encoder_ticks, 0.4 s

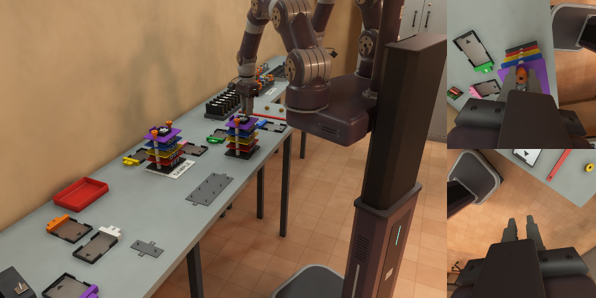R joints 18 20 34 102 0 24 -78, 390 -295 1067, 0 0 -100, 87 -50 0, 21. L joints -22 40 31 76 0 32 -75, 466 23 1014, 0 0 -100, -99 12 0, 22. Torso joints 887. Base. Camera -555 1022 1604, 67 -57 -47, -66 -75 -4
2248,2277,2435,3206,2050,2321,1161,21,1799,2509,2402,2916,2053,2412,1190,22,887,0,0,2048

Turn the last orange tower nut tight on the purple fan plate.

2248,2278,2435,3205,2049,2322,1162,21,1798,2514,2398,2910,2051,2423,1176,0,887,0,0,2048
